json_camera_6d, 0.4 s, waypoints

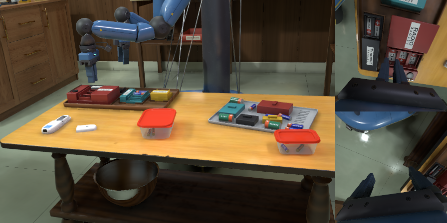R -222 -256 1824, -1 96 27, 36 25 -90, 94. L -327 -142 1584, 7 93 36, -28 36 -89, 16. Base. Camera 505, -6 -93 -36
{"right": {"position": [-0.222, -0.256, 1.824], "rotation": [0.935, -0.088, 0.345, 0.356, 0.254, -0.899], "gripper": 0.094}, "left": {"position": [-0.327, -0.142, 1.584], "rotation": [0.957, 0.044, -0.287, -0.283, 0.364, -0.888], "gripper": 0.016}, "base": [0.000, 0.000, 0.000]}

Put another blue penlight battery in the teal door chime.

{"right": {"position": [-0.222, -0.256, 1.824], "rotation": [0.935, -0.088, 0.345, 0.356, 0.255, -0.899], "gripper": 0.094}, "left": {"position": [-0.216, -0.124, 1.530], "rotation": [0.983, -0.121, 0.137, 0.171, 0.346, -0.922], "gripper": 0.016}, "base": [0.000, 0.000, 0.001]}
